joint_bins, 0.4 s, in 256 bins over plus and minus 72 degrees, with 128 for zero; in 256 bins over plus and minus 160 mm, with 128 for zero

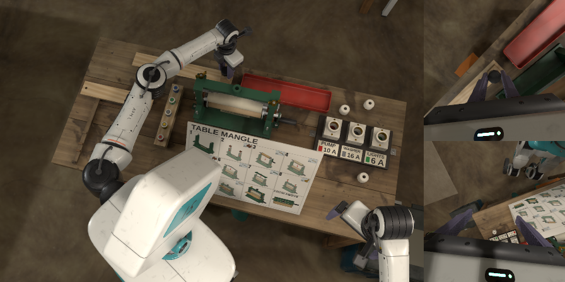R joints 128 60 -97 103 -65 110 -133, 393 -310 1150, 0 0 -100, 0 100 0, 128. L joints 84 28 -99 36 -83 79 1, 625 352 848, 0 0 -100, -11 -99 0, 38. Torso joints 367. Base. Camera 94 -146 2214, 21 24 -95, 70 -71 -3

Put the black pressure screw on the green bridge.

128 128 128 128 128 128 128 255 130 129 128 131 128 130 129 0 128 128 128 128
